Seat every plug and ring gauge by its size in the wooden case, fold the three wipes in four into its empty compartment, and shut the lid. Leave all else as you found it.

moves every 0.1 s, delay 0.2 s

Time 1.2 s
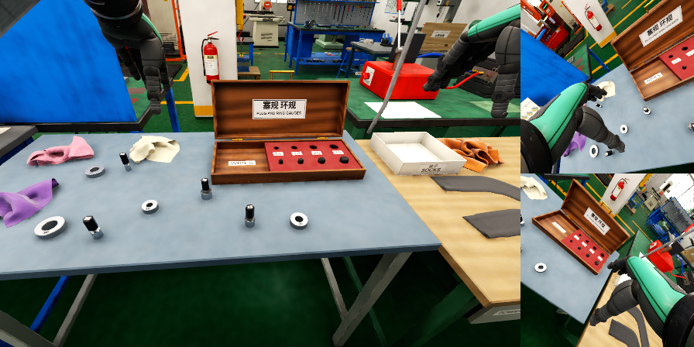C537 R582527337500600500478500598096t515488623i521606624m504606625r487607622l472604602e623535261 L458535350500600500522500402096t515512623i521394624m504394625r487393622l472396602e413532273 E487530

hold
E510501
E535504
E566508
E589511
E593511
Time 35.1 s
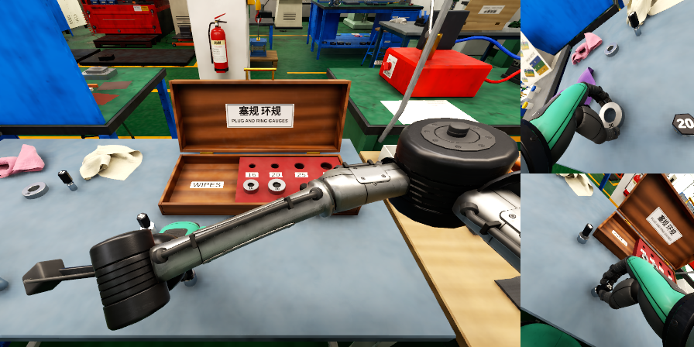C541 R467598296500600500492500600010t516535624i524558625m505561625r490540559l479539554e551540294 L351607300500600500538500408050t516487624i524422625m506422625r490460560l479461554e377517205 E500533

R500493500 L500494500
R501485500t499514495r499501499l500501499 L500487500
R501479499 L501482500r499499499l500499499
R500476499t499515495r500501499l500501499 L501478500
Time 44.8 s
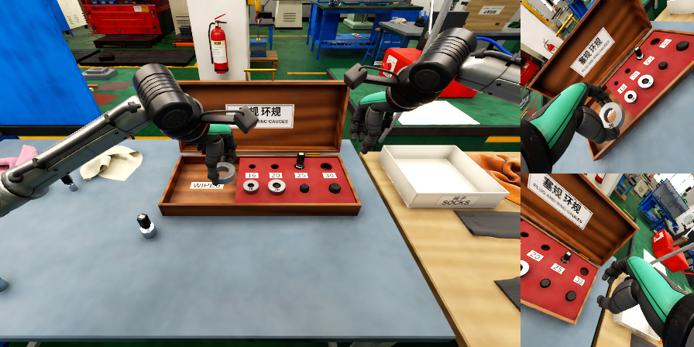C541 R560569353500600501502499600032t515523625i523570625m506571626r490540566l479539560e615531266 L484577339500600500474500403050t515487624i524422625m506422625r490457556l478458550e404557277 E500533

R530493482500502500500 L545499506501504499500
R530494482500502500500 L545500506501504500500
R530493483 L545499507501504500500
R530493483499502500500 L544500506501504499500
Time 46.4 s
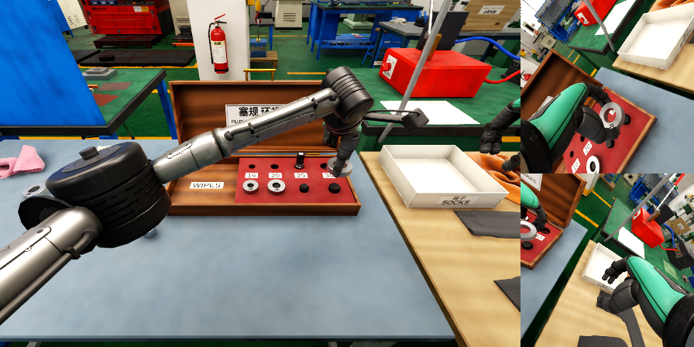C541 R607558326500600500513500599032t515523625i523570625m506571626r490540566l479539560e630532224 L549581349500600500454500411050t516487624i523422625m506422625r490457556l478458550e460546292 E500533

L499498500500500499500
hold
hold
L500501499
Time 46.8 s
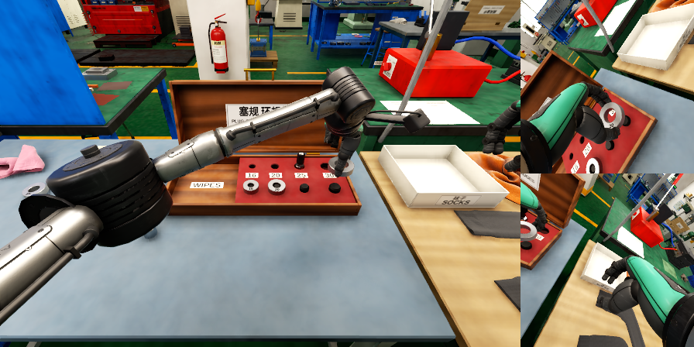C541 R607558326500600500513500599032t515523625i523570625m506571626r490540566l479539560e630532224 L550581350500600500454501411050t516487624i523422625m506422625r490457556l478458550e461545292 E500533

L500505500e499497501
L500511500e498495501
L500515500t500477496e498495501
L500518499e500496502
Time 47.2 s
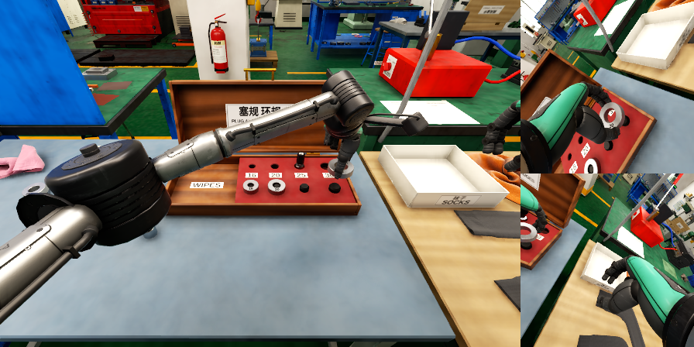C541 R607558326500600500513500599032t515523625i523570625m506571626r490540566l479539560e630532224 L550583350500600500454500411050t516487624i523422625m506422625r490457556l478458550e460545292 E500533

L500519499e500496502
L500517500e501497501
L500514500500500500500e501500500
L500511499
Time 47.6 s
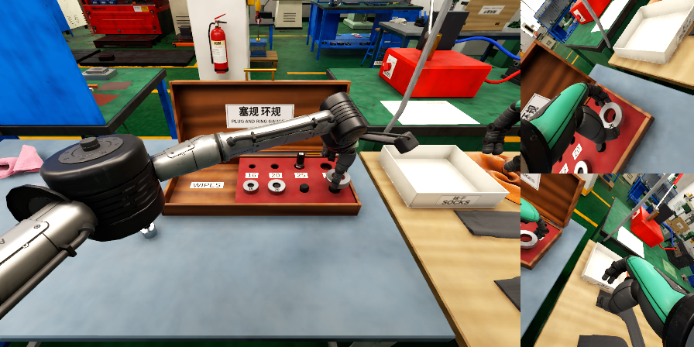C541 R607558326500600500513500599032t515523625i523570625m506571626r490540566l479539560e630532224 L550592350500600500454500411050t516487624i523422625m506422625r490457556l478458550e459544293 E500533

L499509499
L499506500
L500505500
L500503500
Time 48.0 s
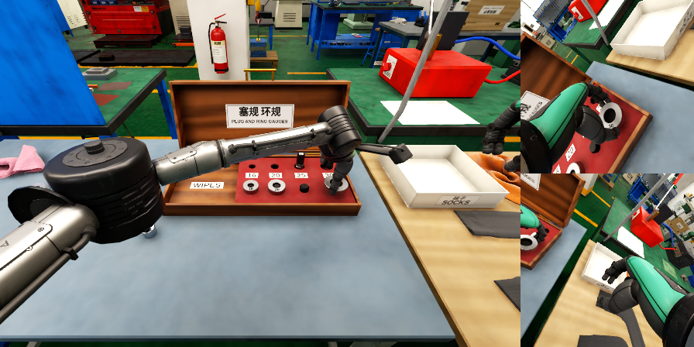C541 R607558326500600500513500599032t515523625i523570625m506571626r490540566l479539560e630532224 L550597349500600500454500411050t515487624i523422625m506422625r490457556l478458550e460545293 E500533

L500502500
hold
hold
L500501500t500488499i500505500m500506499
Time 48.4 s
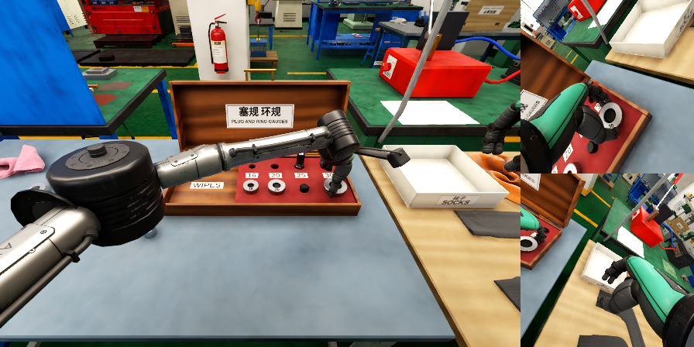C541 R607558326500600500513500599032t515523625i523570625m506571626r490540566l479539560e630532224 L550598350500600500454500411050t515487624i523422625m506422625r490457556l478458550e460546293 E500533

Lt500501500i500501500m500501500
Li500499500m500499500
Lt500501500i500498500m500498500
Lt500501500i500498500m500498500
Lt500502500i500497500m500497500
Lt500504500i500497500m500497500
Lt500502500i500497500m500496500r500501501l500501501
Lt500499500r500501502l501503503
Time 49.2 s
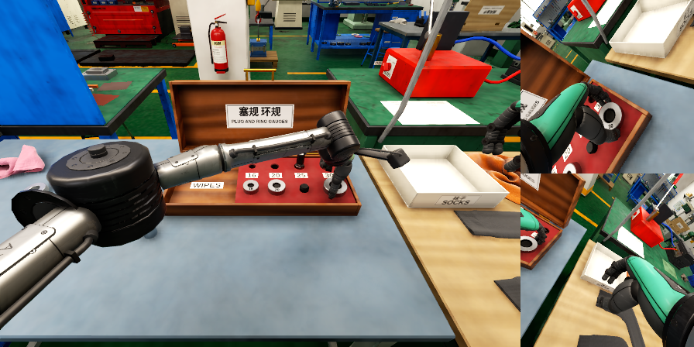C541 R607558326500600500513500599032t515523625i523570625m506571626r490540566l479539560e630532224 L550599349500600500454500411056t515491624i524419625m506419626r490457556l478458550e460546292 E500533

Lr500502506l500501504
Li500499500r500501504l501502504
Lr500501507l501501505
Lr500501505
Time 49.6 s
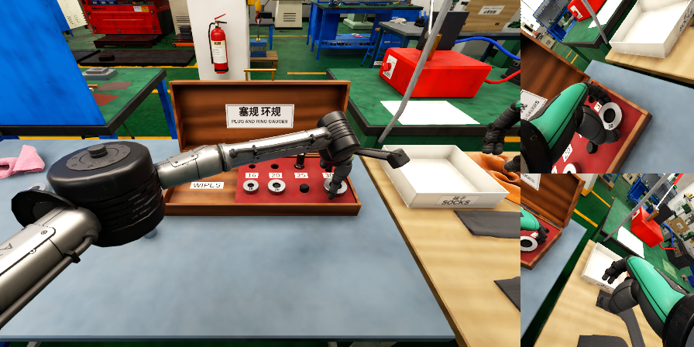C541 R607558326500600500513500599032t515523625i523570625m506571626r490540566l479539560e630532224 L550599350500600500454500411061t515492624i524417625m506416626r490458558l478460553e460546292 E500533

Lr500501503l500500503
Lr500500502
Rt500494500i500506501m500505500 L500497500t500505500i500494500m500495500r500500501l500500501
R499499500t500493500i500507501m500507500 L500494500t500507500i500493500m500493500
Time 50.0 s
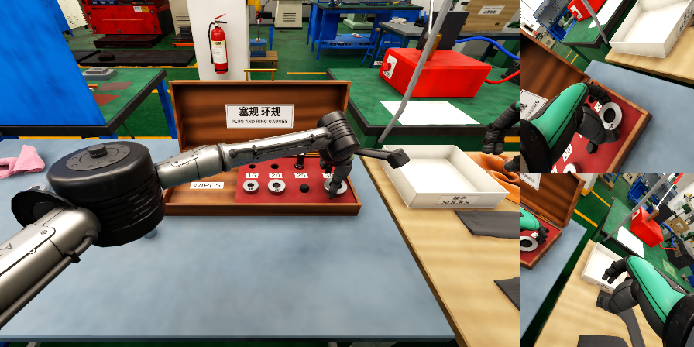C541 R607558326500600500513500599032t515523625i523570625m506571626r490540566l479539560e630532224 L550599350500600500454500411061t515491624i524416625m506415626r490460565l479461559e460546292 E500533

R497499500i500506500 L500488500
R495500499 L500481500
R494500499 L500475500
R494499499 L500472499
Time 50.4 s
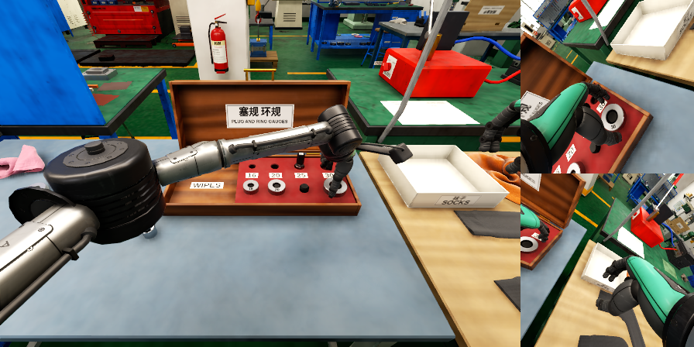C541 R606558326500600500513500599045t515517625i523577625m506577626r490540566l479539560e630532224 L550595350500600500454500411073t515497624i524409625m506409626r490460566l479461559e460545293 E500533

R494499499 L496474498
R494500499 L490477497500499501500e488487502
R493500499 L480483494500497500500e479489504
R493499499 L469488490500496500500
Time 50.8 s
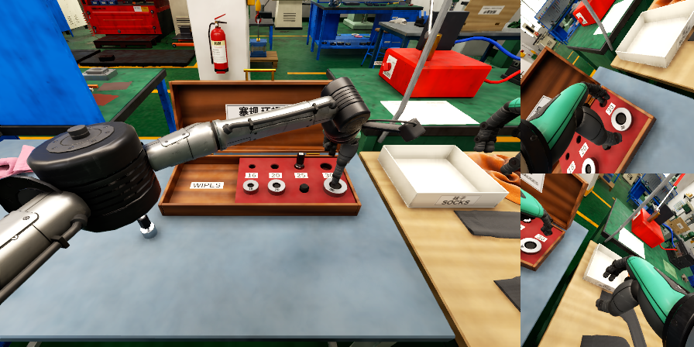C541 R604558326500600500513500599046t515517624i523577625m506578626r490540566l479539560e630532225 L549584349500600500454500411074t515498624i524409625m506409626r490460566l479461559e459540293 E500533

R492499499 L461492488499496500500
R491499499 L458494488499496500500
R486501499500498500500 L458495487499496500500
R477502499500496500500 L458495487500496501500e459497494
